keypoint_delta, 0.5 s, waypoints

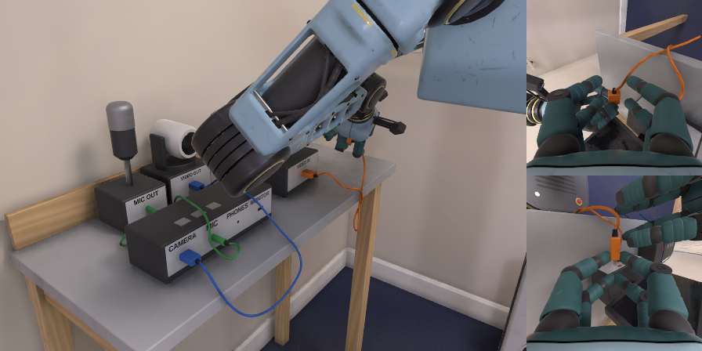R 167 306 933, -33 71 -63, -43 -70 -56, 6, tips 19 -10 131, 19 12 131, -19 5 130, -19 -5 130. L 204 295 878, 19 66 73, -43 72 -54, 31, tips 19 24 131, 19 -24 131, -19 -23 131, -19 23 131. Base. Camera 417, 0 40 92, 100 0 0

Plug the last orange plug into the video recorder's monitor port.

R500500500497495497503504504t500512495i500480491m500484491r500516491 L502517515504496503504495502t500499500i500500499m500500500r500500500 B500500500
